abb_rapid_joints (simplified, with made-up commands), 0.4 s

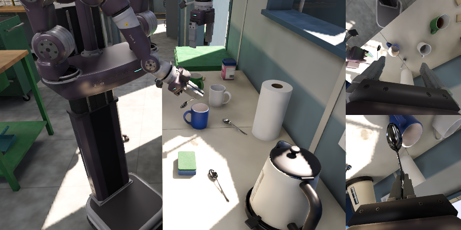R joints -46 -3 80 77 -2 -26 26, 390 163 208, 53 58 -62, -50 80 33, 8. L joints 25 0 -4 134 0 50 -25, 289 297 360, 0 0 -100, 0 100 0, 94. Torso joints 869. Camera 862 -491 641, -57 61 -55, 74 68 -1
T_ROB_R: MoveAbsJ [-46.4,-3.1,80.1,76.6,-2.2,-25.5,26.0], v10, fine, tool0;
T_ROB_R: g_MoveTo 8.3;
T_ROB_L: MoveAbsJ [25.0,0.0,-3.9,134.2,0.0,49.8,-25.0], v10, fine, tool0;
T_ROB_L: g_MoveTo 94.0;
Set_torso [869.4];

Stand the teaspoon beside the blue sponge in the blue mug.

T_ROB_R: MoveAbsJ [-50.1,0.3,82.5,71.3,-6.0,-37.5,19.0], v150, fine, tool0;
T_ROB_R: g_MoveTo 0.0;
